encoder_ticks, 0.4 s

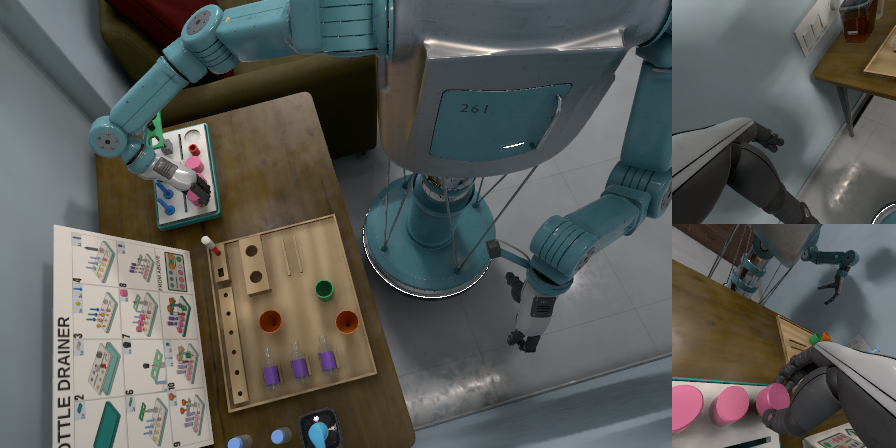R joints -42 53 47 63 106 -93 -123, 127 -616 826, 3 2 -100, 41 91 3, 31, tips 15 21 124, 24 68 125, 6 68 125. L joints 37 8 -48 107 14 -108 51, 421 37 882, -28 0 -96, -96 0 28, 96, tips 15 12 123, 21 -106 124, 4 -106 125. Torso joints 329. Base. Camera 592 -231 1717, -39 -6 -92, 1 100 -7
1573,2656,2585,2759,3251,991,654,31,15,21,124,24,68,125,6,68,125,2471,2137,1506,3268,2203,818,2629,96,15,12,123,21,-106,124,4,-106,125,329,0,0,2048

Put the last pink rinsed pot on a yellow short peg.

1613,2658,2535,2717,3244,1007,624,17,14,30,123,23,64,124,6,63,124,2470,2137,1506,3268,2203,820,2629,96,15,12,123,21,-106,124,4,-106,125,330,0,0,2048
